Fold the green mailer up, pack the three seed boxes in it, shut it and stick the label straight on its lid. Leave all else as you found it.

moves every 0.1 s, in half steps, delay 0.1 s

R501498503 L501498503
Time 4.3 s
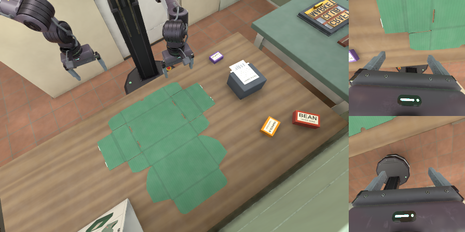C565 R401649370500600500406500465110e334552381 L495665378500600500406500465110e481624465

R501492503 L501494503
R501480503e504482497 L501480503e502482496
R501464503e504466497 L501462503e502464496
R503452504e504456497 L501452503e500456496
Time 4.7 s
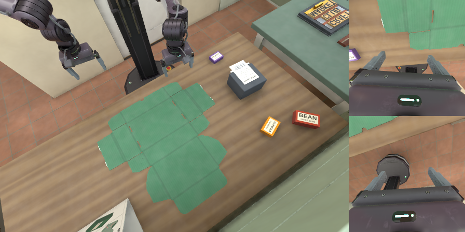C565 R401644369500600500406500465110e334548382 L495660378500600500406500465110e481620465

R503450504e501458498 L501452503e499458493
R501454503e501460498 L501454503e501458494
R499462502e504460497 L502462501e502458496
R501474503e505464496 L501474503e505460498
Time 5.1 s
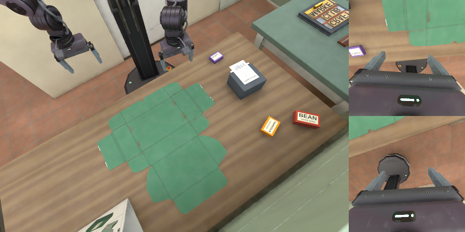C565 R401635370500600500406500465110e334539382 L495650378500600500406500465110e480611464

R501488503
hold
hold
hold
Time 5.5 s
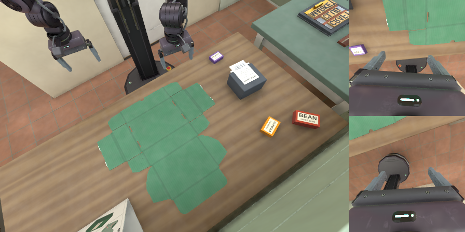C565 R401633370500600500406500465110e334537381 L494649378500600500406500465110e481608465

hold
R534514496494472499460 L484506516497528494460
R567532489487444495460 L466516534494558490460e505508537
R591546483484434496460 L454526548493568487460e510508553
R604552481484432496500 L446528553493568487500e527506560
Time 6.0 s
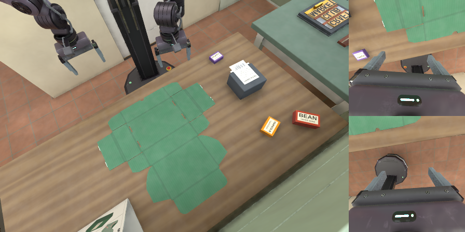C565 R410638368503600495419499441110e344540375 L489652382505600497400505492110e482609473

R611556480485432494500 L444528556493568487500
R612556479485434494464 L443528555495568488460
R610556478485434494500e597526477 L441528554495568488460
R608556477485434494500 L439528553493568487460
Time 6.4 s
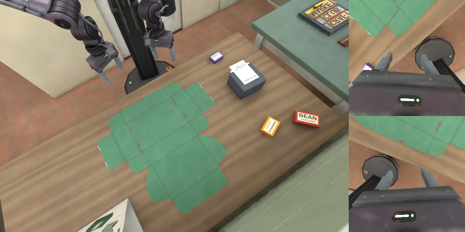C565 R435651363511599488458493409070e365546369 L476658393512599487411516542070e494609485

R608556477485434494500 L439528553493568487500
R604554479485432494500 L442528553495568488500
R586544483485432494500e578516503 L454524543495568488500
R562530486485438494500 L467518532495562488500
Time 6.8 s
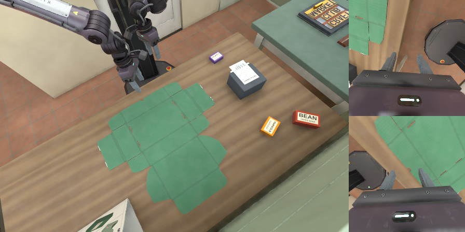C565 R458664358522597486508484402060e384551368 L463664405512597477445526580040e517603479

R532514492490462497500 L482508517497538494500
R507504499496488498500 L493502505
hold
hold
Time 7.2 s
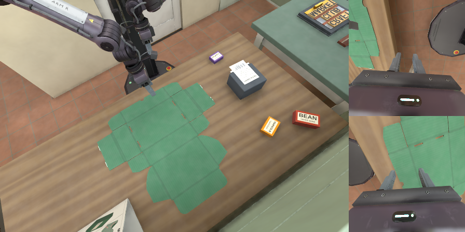C565 R464667357527595486530478407060e387552369 L460666408510596472467530590030e523599474

R497498501500500500500
hold
B502498501
R499498502 B509492506
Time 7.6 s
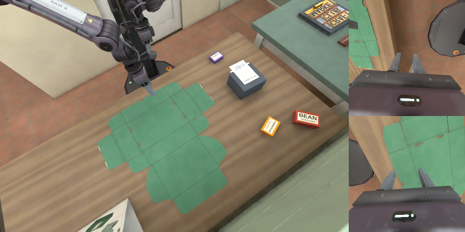C565 R464667357527595486530478407060e387552368 L460666408510596472466529589030e522599474

B519483512
B528474518
B536466523
B541461527
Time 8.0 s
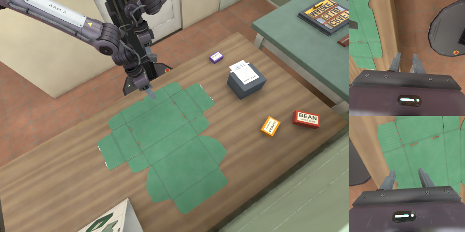C565 R465666348528595487534478409060e387552352 L459666398511595472462530588030e516599464

B545459529
B546459530
B544460529
B540463527
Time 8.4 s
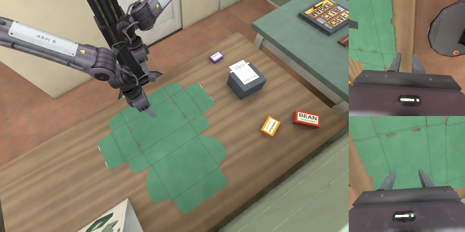C565 R466667325529595490542478412060e389552324 L456666375514596474455529584030e508599448

B535468523
B528474518
B520482513
B510491507
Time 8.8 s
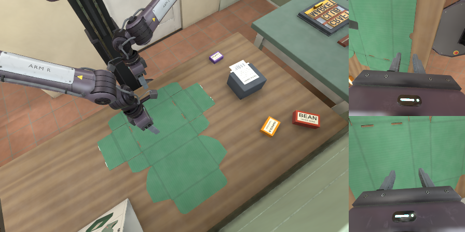C565 R469667310529595492547478415060e392552306 L455666359516596475449529581030e503599436

hold
hold
hold
hold
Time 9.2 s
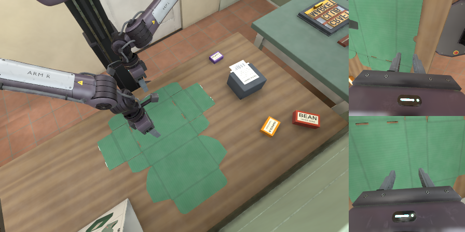C565 R470666310529595492548478415060e392551305 L456666359516595475449530581030e503599436

hold
hold
hold
hold
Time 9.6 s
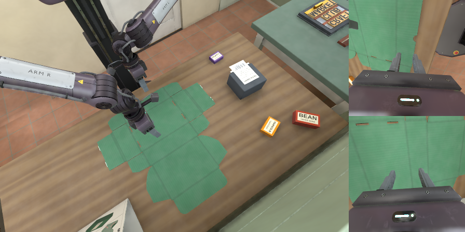C565 R469667309529595492548478415060e392552305 L456666358516596475449529581030e503599436

hold
hold
Re490516501
Re473540504
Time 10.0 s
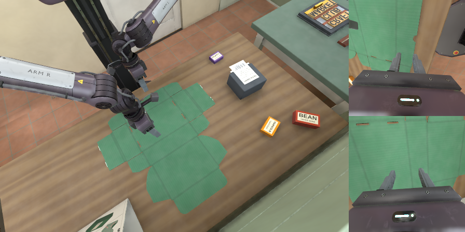C565 R470667309529595492548478415060e391553305 L456666359516596475449530581030e503599436

Re462554507
Re464558512
Re468558517
Re471556521
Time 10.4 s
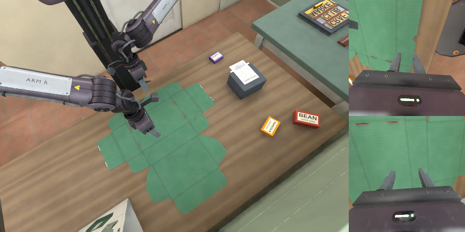C565 R469667309529595492548478415060e383565307 L456666358516596475449529581030e503599436

Re474554522
Re479556527
Re480556532
Re483552536
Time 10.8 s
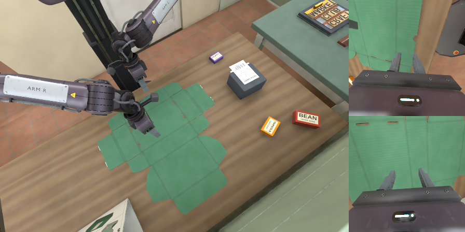C565 R469667309529595492548478415060e377577313 L456666358516596475449529581030e503599436

Re488550539
Re491550541
Re492550544
Re498548546
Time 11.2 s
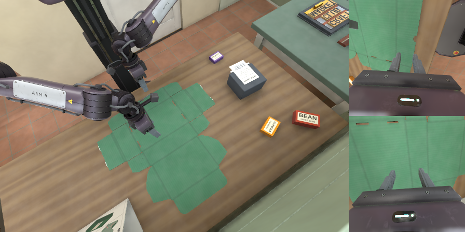C565 R469667309529595492548478415060e374588322 L456666358516596475449529581030e503599436

Re500544550
Re504542552
Re504538555
Re508536557
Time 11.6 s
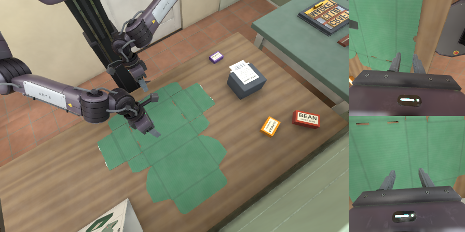C565 R469667309529595492548478415060e373597334 L456666358516596475449529581030e503599436

Re511532556
Re512530557
Re514526558
Re515520556
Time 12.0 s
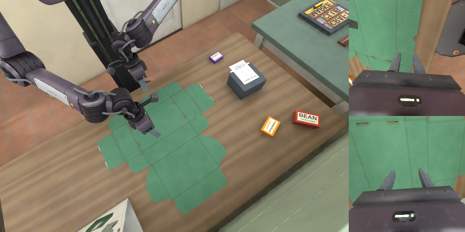C565 R469667309529595492548478415060e375604347 L456666358516596475449529581030e503599436

Re514514546
R499500502
hold
hold
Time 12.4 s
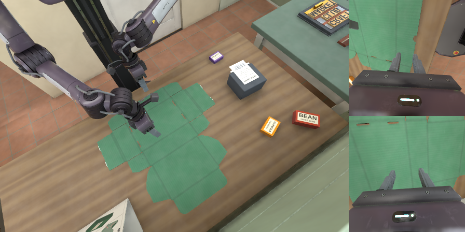C565 R470667309529595492548478415060e377606353 L456666358516596475449530581030e503599436

R513520498513496500500e544496503 L496524498511500506500
R529542497530494500500e584486500 L496548498519500510500
R538552502535492498500e596472479 L496558500524500515500
R538548502530492498500 L496554498520500513500
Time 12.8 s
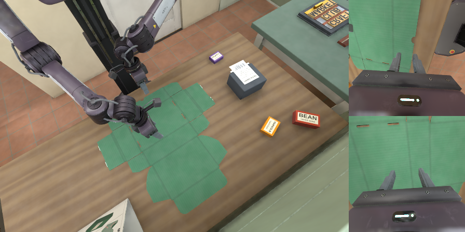C565 R474673309529595507551490414060e390603352 L455673358510598484447519583030e494604435

R527540505518494501500 L496546500512500507500
R512534504 L497532501
R500528504 L498520504500500500500
R494520506 L498514504
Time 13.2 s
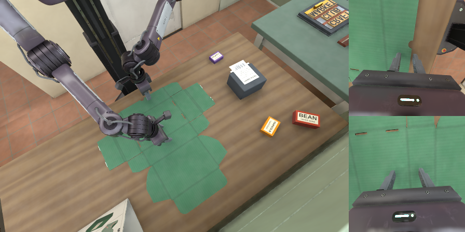C565 R479682309528594519554500416060e398598346 L455682357505600492447509584030e492604433

R494518506 L499512502
R493524510 L502508496
R491526513 L505504491
R490528515 L507502488
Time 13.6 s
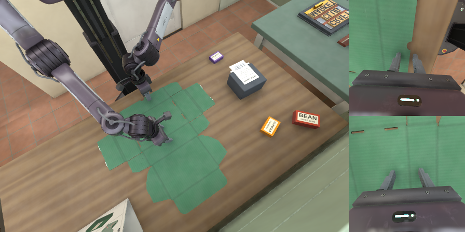C565 R479683309529594518554499416060e398597345 L455684358505600492447509584031e493604431

L510502482
L510502482
hold
hold
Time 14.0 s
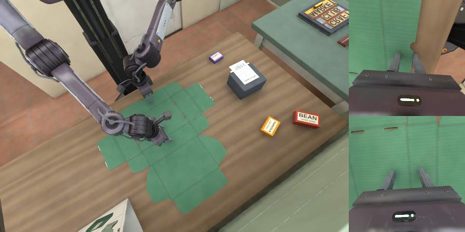C565 R479683309529594518554499416060e398597345 L456684356505600493447508585032e492604430

L508500489
R490530515 L511500488
L512494486
L512486486
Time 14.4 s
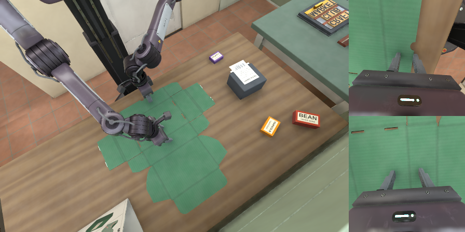C565 R479683309529594518554499416060e398597345 L456684356504600494447508585032e492605430

L510476485
L509470487
L510468485
L511466483496500498500
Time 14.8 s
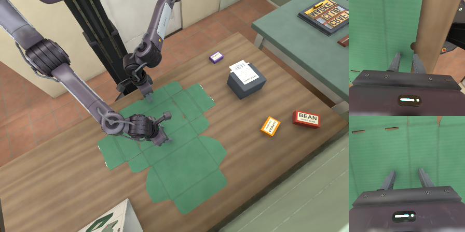C565 R479683309529594518554499416059e398597345 L457680356504600494447508584032e489605431

L513466480
L512470482
L502484496
L491504516
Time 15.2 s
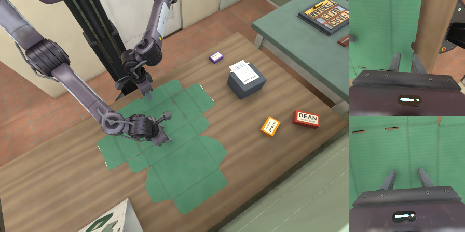C565 R479683309529594518554499416059e398597345 L458674353505600493447508584030e486607431

L482528529
L487542525
L497540510
L505528496
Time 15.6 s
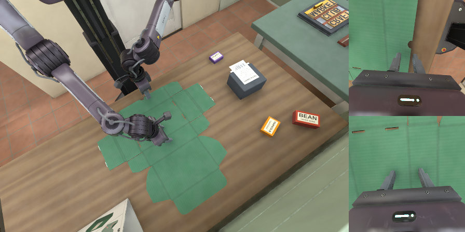C565 R479683309529594518554499416059e398597345 L455681358505600492447509584030e492604432

L508512486
L510498481
R490530515 L509484484
L508472486
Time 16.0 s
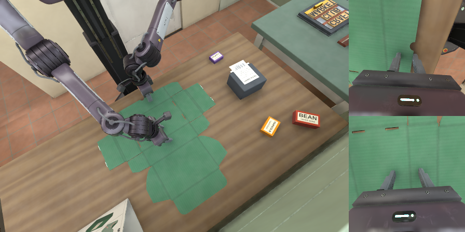C565 R479683309529594518554499416059e398597345 L456683356505600493448509585031e492604431

L510464481496498503500
L513462475492498507500
L518462471489498512500
L521464466486498517500
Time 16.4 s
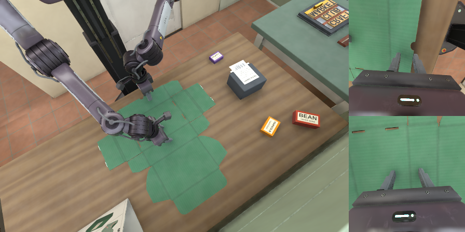C565 R479683309529594518554499416059e398597345 L458676354501600491447508584032e490605432

L525472459483498518500
L527480453482498520500
L531490451483500523500
L534496450484500521500
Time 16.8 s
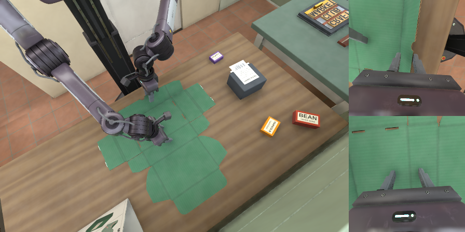C565 R479683309529594518554499416059e398597345 L462671347485597481445508583031e495603434

L533500452486498517500
L531502455489498512500
L529510459
L528520461497498501500
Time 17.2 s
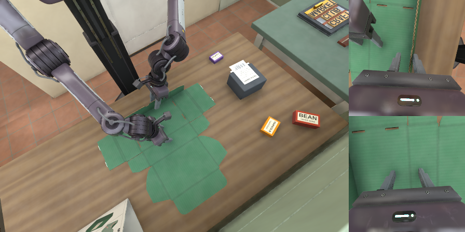C565 R479683309529594518554499416059e398597345 L468671337473592473444508583031e497602430

L524530465
L520534472
L516536479
L516542479
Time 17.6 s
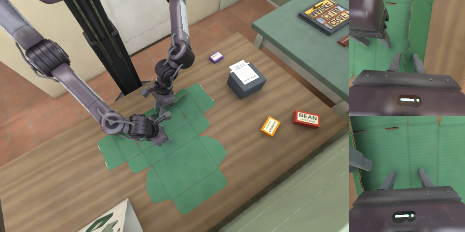C565 R479683309529594517554499416059e398597345 L471676332472592473445507583033e497601424

R490530515502500501500 L514542483
L512536486
R491530513 L508512493496498495507
R493530510 L504482502
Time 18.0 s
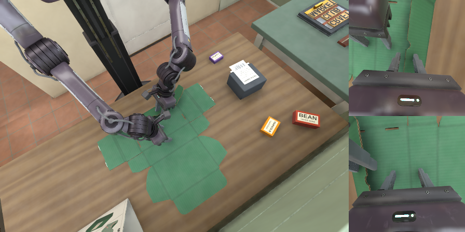C565 R479683309530594517553498416059e398597345 L472677331471592474445506583032e497601424

L495460513496498495500
L487448525
L480448532
L480454532
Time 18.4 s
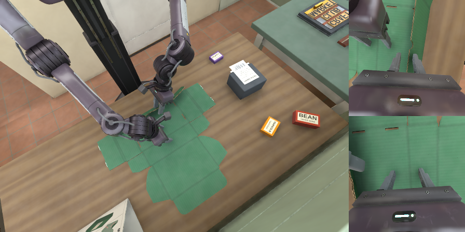C565 R479683309529594518554500416060e398597345 L470669335474592472444509582030e498602430

L487472520
L496490507
hold
hold
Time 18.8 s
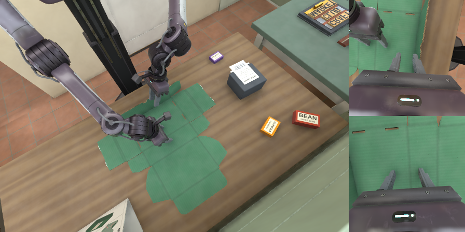C565 R479683309529594518554500416060e398597345 L468663339474592472444509582030e498602432

hold
hold
L542496498509472500500
L584492496516444500500
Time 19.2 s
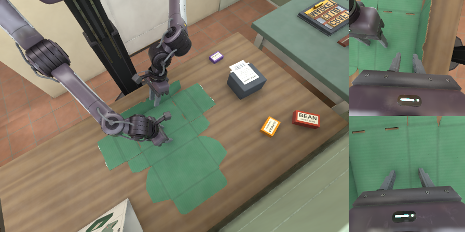C565 R479683309529594518554500416060e398597345 L471663338476593472437507578030e498602432

L609494493521434500500
L615498490521432500500
L617508486519432499500
L615520485519434499500
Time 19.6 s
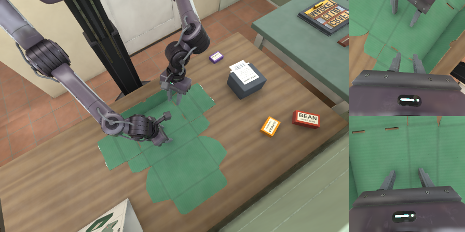C565 R479683309529594518554500416060e398597345 L496663337489597477407498537030e500600427

L614526482518434501500
L612530479518434501500
L612532479519434499500
L604536479519434499500
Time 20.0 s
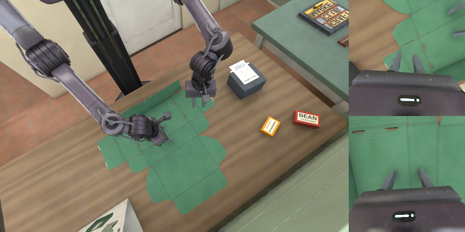C565 R479683309529594518554500416060e398597345 L521669333497599488401495487030e504596415

L574552485519434499500
L536568492519438499500
L511558497513462498500
L501536498
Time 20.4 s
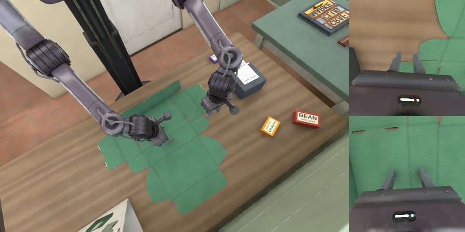C565 R479683309529594518554500416060e398598345 L531682331499600500415499447030e503590402

L496522498
L491514495
L483506489
L475500484
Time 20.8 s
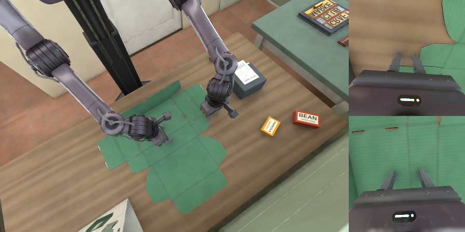C565 R479683309529594518554500416060e398597345 L529685330500600500415500447030e502590400

L479490489
L482476490
L481464490
L475456487
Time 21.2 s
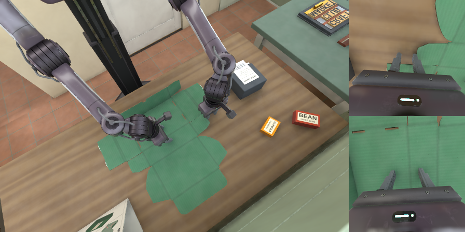C565 R479683309529594518554500416060e398598345 L528680329501600501415501447029e501591402

L468454483
L459456475
L446462469
L438472464
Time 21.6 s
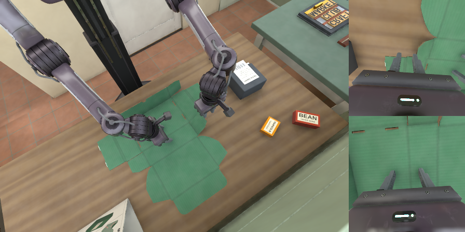C565 R479683309529594518554500416060e398597345 L521669325501600501415501447030e498592400

L436488463
L440496463
L446514466
L451528469
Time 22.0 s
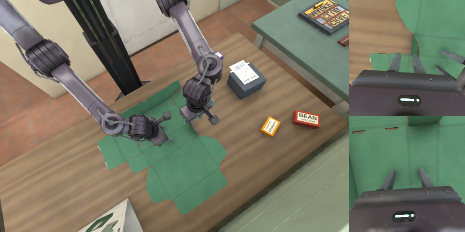C565 R479683309529594518554500416060e398597345 L508669317500600500415500447030e493592396

L461540476
L473548483
L482548490
L491544495
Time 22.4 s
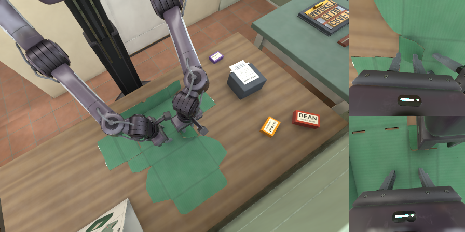C565 R479683309529594518554500416060e398597345 L502678313500600500415500447030e490590392

L496528498
L498506499
L498474499
L498444499
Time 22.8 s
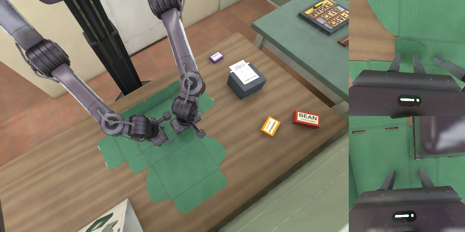C565 R479683309529594518554500416060e398597345 L501680312500600500415500447030e489589390

L513418509
L527408517
L526438514
hold
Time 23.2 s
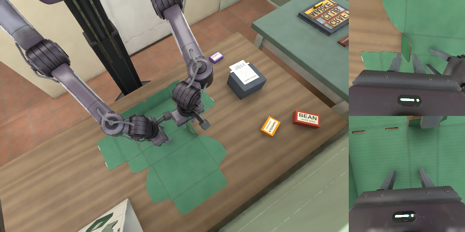C565 R479683309529594518554500416060e398597345 L505663314500600499415500447030e490593395

L502498501
hold
hold
hold
